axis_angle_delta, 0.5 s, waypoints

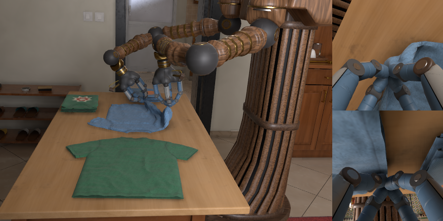R 556 -131 40, -62 1 -79, -61 -64 47, 4, tips 0 -14 174, 7 -2 171, 0 10 173, -10 0 173. L 446 138 104, -20 0 -98, 18 98 -4, 2, tips 0 12 174, 9 1 172, 0 -9 173, -10 1 173. Base. Camera 661 1616 584, -13 -94 -33, -99 11 5

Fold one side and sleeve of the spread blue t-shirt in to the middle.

right position: 0.1 0.0 -0.1; gripper: 0.0; thumb: 0.0 1.3 -0.8; index: -1.7 0.2 -1.2; middle: 0.0 -2.0 -1.3; ring: 1.9 -0.1 -1.3
left position: 4.4 0.0 0.9; rotation: 0.05 1.00 -0.02 4.2; gripper: 0.0; thumb: 0.0 -1.3 -0.8; index: -1.8 -0.1 -1.3; middle: 0.0 2.0 -1.4; ring: 1.9 0.0 -1.3
